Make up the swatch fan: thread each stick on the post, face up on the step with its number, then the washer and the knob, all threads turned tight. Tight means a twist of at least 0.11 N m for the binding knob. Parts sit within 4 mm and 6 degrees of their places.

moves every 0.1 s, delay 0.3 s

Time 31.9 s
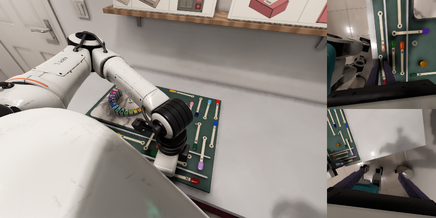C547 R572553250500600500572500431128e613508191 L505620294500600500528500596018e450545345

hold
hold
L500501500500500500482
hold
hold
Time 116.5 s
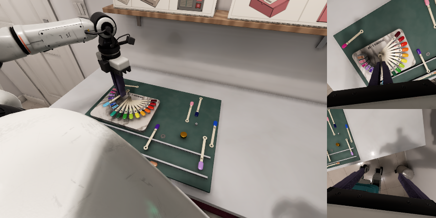C547 R572553250500600500572500431128e613508191 L456603370500600500577500437008e398535322

L500502500
L500504500
L500506500
L500512500
L500517500
L500516500
L500512500500500500510
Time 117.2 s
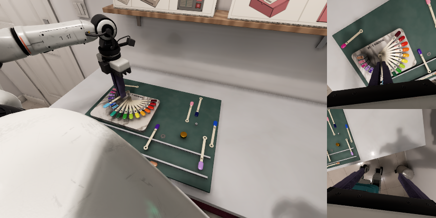C547 R572553250500600500572500431128e613508191 L456605370500600500577500437008e398535322

L500507500
hold
hold
hold
hold
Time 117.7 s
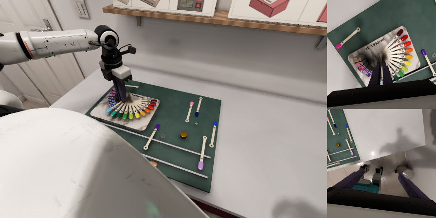C547 R572553250500600500572500431128e613508191 L455611370500600500577500437014e398535322

L502495499500501500500
L506491498500505500500
L519493492500517500500
L535497485500530500500
L550499478500542500500
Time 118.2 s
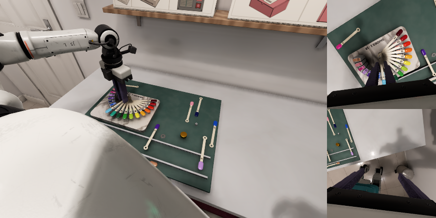C547 R572553250500600500572500431128e613508191 L457609369500600500575500434018e398536322

L559500474500551500500e532512526
L562500472500554500500
L563499472500554500500
L563500472499554500500
L563500472499554500500
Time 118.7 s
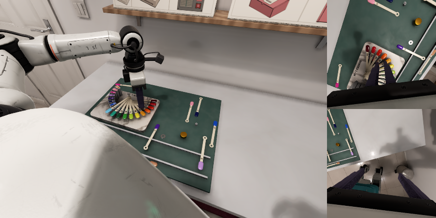C547 R572553250500600500572500431128e613508191 L484609357500600501504501400018e412542333

L562501472500554500500
L562501472500555499500e559505512
L563501472500555499500
L562504473500554499500
L559511474500552499500
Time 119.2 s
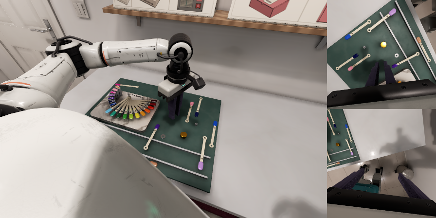C547 R572553250500600500572500431128e613508191 L518609342499600500416500445018e443548344

L554517476500547499500
L538516483500533500500
L521511491500518499500
L508506497500507499500
L501504499500502499500
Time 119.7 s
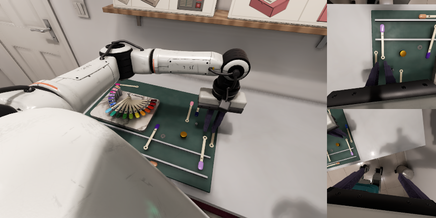C547 R572553250500600500572500431128e612508191 L547614329499600500405499530018e473550341

hold
hold
hold
L500506500
L499512499
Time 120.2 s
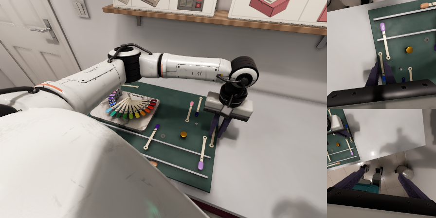C547 R572553250500600500572500431128e613508191 L549616328500600500407500536018e475551341

L499514499
L500512500
L500509500
L500505500
hold
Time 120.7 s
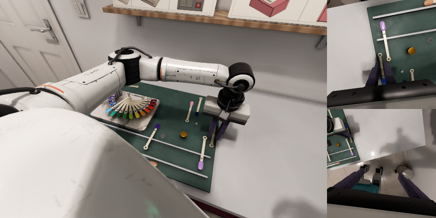C547 R572553250500600500572500431128e613508191 L549622328500600500407500536018e475554340

L500501500500500500482
hold
hold
hold
hold
hold
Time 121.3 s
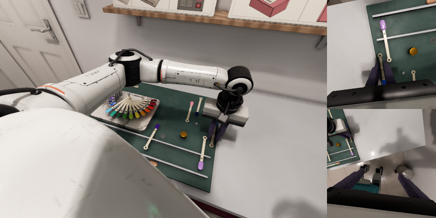C547 R572553250500600500572500431128e613508191 L549623328500600500407500536015e475554340

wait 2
L500496500
L500489500
L498474501500498500500
L493462503500494500500
L478459510500483501500
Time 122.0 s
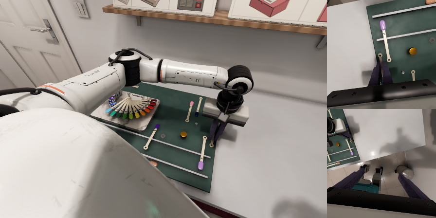C547 R572553250500600500572500431128e613508191 L549621328500600500407500536008e475553340

L462464517499470501500
L448477524499460500500
L439490528500453500500
L436498529500450501500
L435500528499449501500
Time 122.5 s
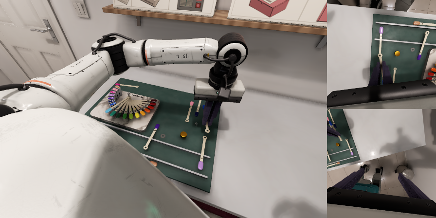C547 R572553250500600500572500431128e613508191 L533602335501600500400501495008e459546344

L436501528499449501500
L436500529500449501500
L436500529500450501500
L436500529500450500500
L436500530500449500500
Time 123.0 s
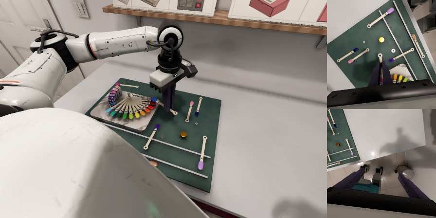C547 R572553250500600500572500431128e613508191 L498602351500600500448500415008e424543339

L436500529500450501500
L441500527500454501500
L450500523500460500500
L466500515500473501500
L482501508501486501500
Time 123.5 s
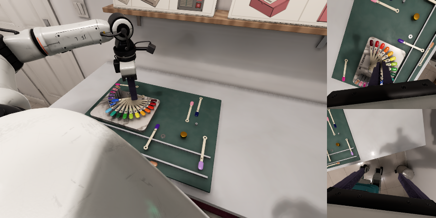C547 R572553250500600500572500431128e613508191 L464602366500600500538500407008e401537325

L494501503501495501500
L499502501
hold
hold
hold
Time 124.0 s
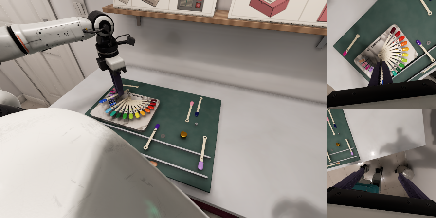C547 R572553250500600500572500431128e613508191 L454602371500600500562500421008e397535321

L500501500
L500503500
L500504500
L500505500
L500511500
L500516500
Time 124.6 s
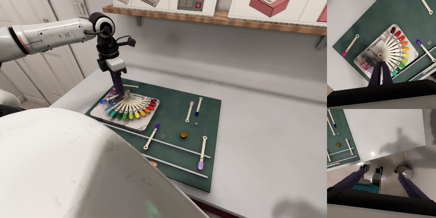C547 R572553250500600500572500431128e613508191 L454603371500600500561500421008e397535322

L500515500
L500512500500500500510
L500506500
hold
hold
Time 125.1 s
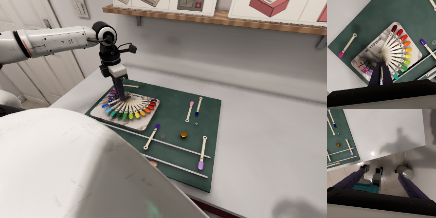C547 R572553250500600500572500431128e613508191 L454610371499600500561500421008e398535322

hold
L500500500
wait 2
L500494500
L501488500
L507480500500499499500
L517477501500497500500
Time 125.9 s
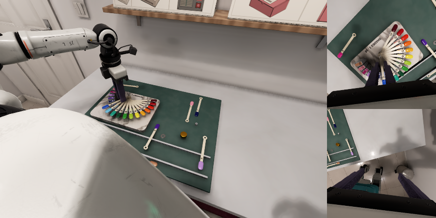C547 R572553250500600500572500431128e613508191 L454610371499600500561500421018e398535322

L534484503500494500500
L551493505500491500500e533512529
L562499505500489500500e545511533
L568500506500488500500
L570500506500488500500
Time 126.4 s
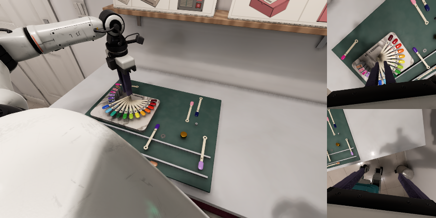C547 R572553250500600500573500431128e613508191 L468601372500600500568500426018e406539329

L571500506500487500500
L571502506501487500500
L571506505501488500500
L570515505501488499500
L569523506501488499500
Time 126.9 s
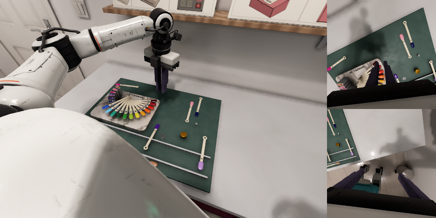C547 R572553250500600500572500431128e613508191 L506602375499600500583500445018e439544344

L562528506501489499500
L552527505501491499500
L533521503501494499500
L516512502
L505506502
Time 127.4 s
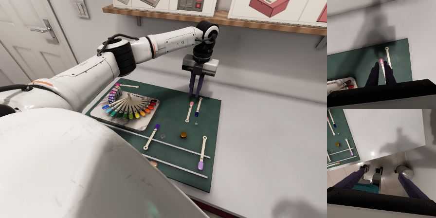C547 R572553250500600500572500431128e613508191 L541613377499600499593500463018e476548341

L501504502
hold
L501501500500500500500
hold
L500500500
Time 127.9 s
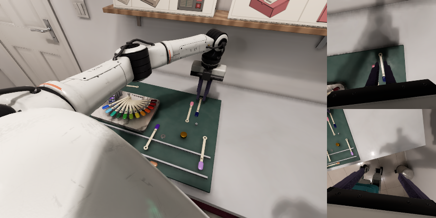C547 R572553250500600500572500431128e613508191 L545617378500600500594500465018e481549339

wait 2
L500506500
L499511499500499500500
L499513499
L499512500
L500510500
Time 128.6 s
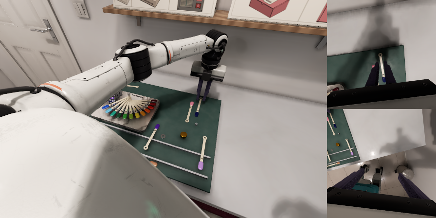C547 R572553250500600500572500431128e613508191 L545618378500600500594500466018e481550339

L501505500
L500502500
hold
hold
L500501500500500500482
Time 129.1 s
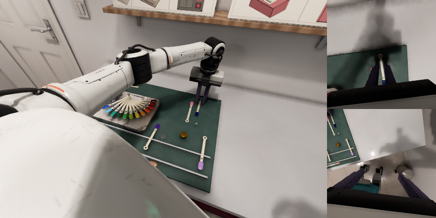C547 R572553250500600500572500431128e613508191 L545623378500600500594500466018e481552338

hold
hold
hold
hold
hold
L500496500
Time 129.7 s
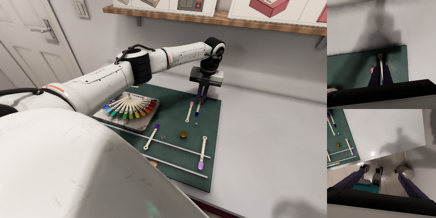C547 R572553250500600500572500431128e613508191 L545623378500600500594500466008e481552338

L499489500
L497474500500501500500
L491462500500502500500
L473459499500506500500
L454464497499511500500
L439477497499515500500
L432490496499517501500
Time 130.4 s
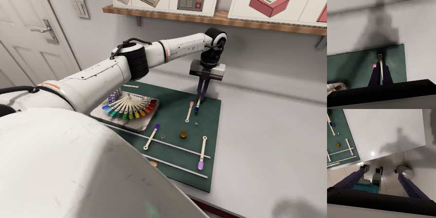C547 R572553250500600500572500431128e613508191 L542610378500600501593500464008e473546342

L429498495499518501500
L429500495499518501500
L428501495498518501500
L428501495499518501500
L428501495499518500500
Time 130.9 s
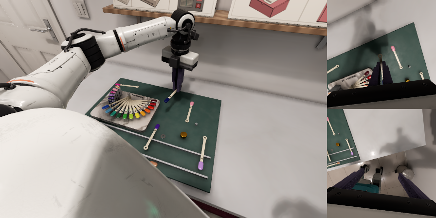C547 R572553250500600500572500431128e613508191 L507602376500600501579501438008e436544343

L430501496499518500500
L434500496499517501500
L441500496500515501500
L459500497500510500500
L477500499499505500500
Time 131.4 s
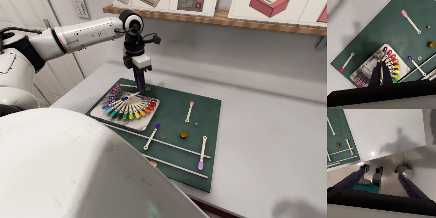C547 R572553250500600500572500431128e613508191 L469602374501600500554500416008e405538329

L491501500499502501500
L498502500500501501500
L500502500
hold
hold
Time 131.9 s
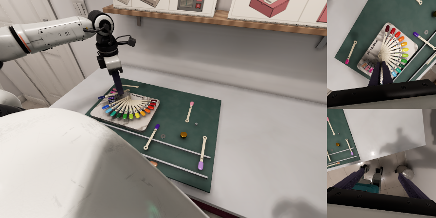C547 R572553250500600500572500431128e613508191 L453602372500600500542500409008e398535322

L500501501
L500502501
L500504500
L500506500
L500510500
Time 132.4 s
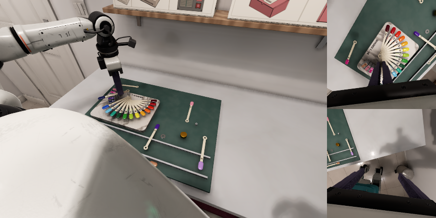C547 R572553250500600500572500431128e613508191 L453603373500600500542500409008e398535322

L500514500
L500514500
L500511500500500500510
L500506500
hold
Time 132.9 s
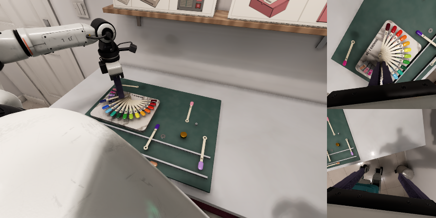C547 R572553250500600500572500431128e613508191 L453609373500600500541500409008e398536322

hold
hold
hold
hold
hold
hold
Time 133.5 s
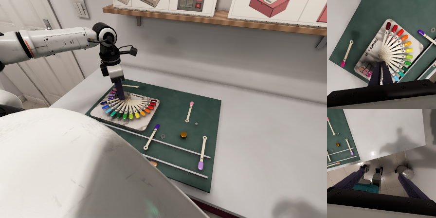C547 R572553250500600500572500431128e613508191 L453610373500600500541500409018e398536322

hold
L501494499500501500500
L502488497499504500500
L508488489498515500500
L515491479498528501500
L521495469497540500500
L525498463496549499500
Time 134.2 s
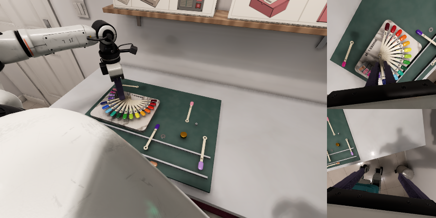C547 R572553250500600500572500431128e613508191 L454607372500600499536499407018e398536322

L527500460496553499500
L527500459496554498500
L527500459495554497500
L527501460495554497500
L528504460495554496500e517507515
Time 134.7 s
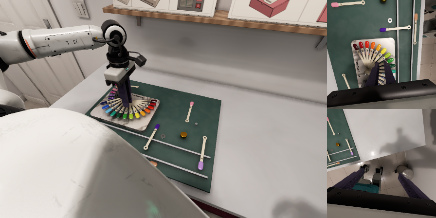C547 R572553250500600500572500431128e613508191 L467605353498600495454494411018e401537325

L527509460495553495500e519507514
L525516463496550495500e521509514
L523521467496544495500e521511513
L516517477497531496500
L508511487499517498500
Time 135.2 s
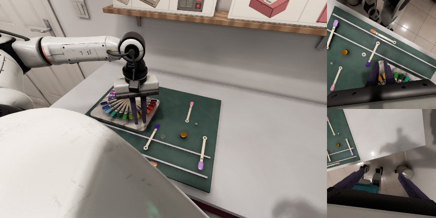C547 R572553250500600500572500431128e613508191 L481608331496599490400495493018e410541332

L503506495
L501503499
hold
L500501500
hold
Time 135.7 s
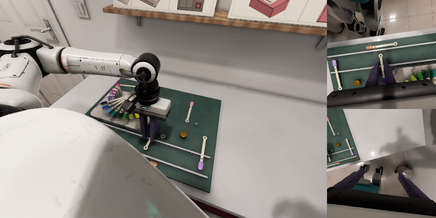C547 R572553250500600500572500431128e613508191 L487615322496599489406500533018e416544335

hold
hold
L499504501500501500500
L499508501
L500510501
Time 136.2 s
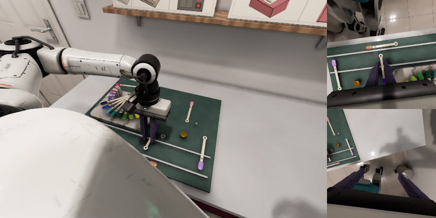C547 R572553250500600500572500431128e613508191 L487615322496599488405500533018e415544335

L500509501
L500507500
L500504500
hold
hold
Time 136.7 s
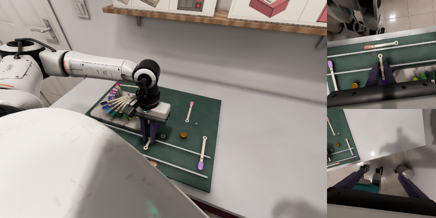C547 R572553250500600500572500431128e613508191 L487620323496599488406500533018e416546335

L500500500500500500482
hold
hold
hold
hold
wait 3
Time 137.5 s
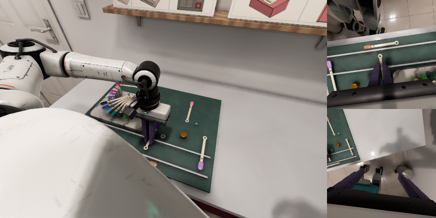C547 R572553250500600500572500431128e613508191 L487620323496599488406500533008e416546335

L500495500
L499488501501499499500
L496475506502494500500
L492465512503486501500
L484465525503471502500
L476472536503458503500
L472484542504451503500
